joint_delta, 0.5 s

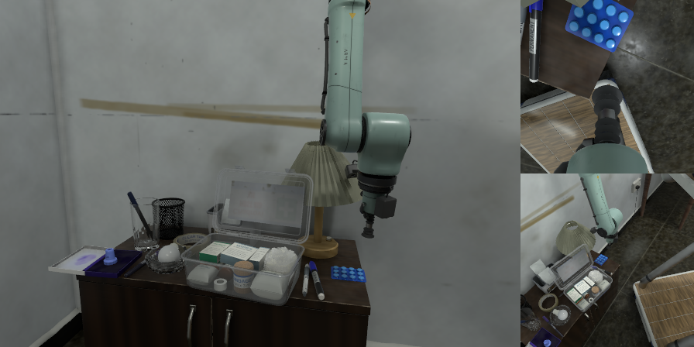R joints 35 97 3 99 2 -22 -30, 527 -303 104, 10 -3 -99, -14 -99 2, 40. Camera 152 229 341, 80 -57 -19, -58 -81 1

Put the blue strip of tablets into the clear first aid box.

R482552503412504527515500
